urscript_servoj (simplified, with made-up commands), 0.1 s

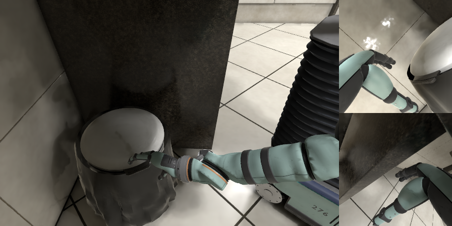R joints 153 31 -107 118 -127 82 -82, 497 57 749, 0 0 -100, 100 0 0, 81, tips 13 -10 103, 18 89 104, 3 90 105. L joints 4 32 9 68 49 25 -19, 442 573 374, 54 28 -79, -71 -36 -61, 81, tips 13 11 103, 18 -89 104, 3 -89 106. Torso joints 24. Camera 156 772 884, 52 -54 -66, -73 -68 -2
right: servoj([2.6731, 0.5469, -1.8635, 2.0585, -2.2144, 1.4336, -1.4237])
right: rq_move(0)
right: set_thumb([0.013, -0.010, 0.103])
right: set_index([0.018, 0.089, 0.104])
right: set_middle([0.003, 0.090, 0.105])
left: servoj([0.0774, 0.5512, 0.1597, 1.1937, 0.8530, 0.4424, -0.3253])
left: rq_move(0)
left: set_thumb([0.013, 0.011, 0.103])
left: set_index([0.018, -0.089, 0.104])
left: set_middle([0.003, -0.089, 0.106])
set_torso([0.024])

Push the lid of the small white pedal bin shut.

right: servoj([2.6723, 0.5467, -1.8641, 2.0576, -2.2148, 1.4330, -1.4239])
left: servoj([-0.0591, 0.5016, 0.2567, 1.3889, 0.9261, 0.3004, -0.3635])
left: set_index([0.018, -0.089, 0.105])
left: set_middle([0.003, -0.089, 0.105])
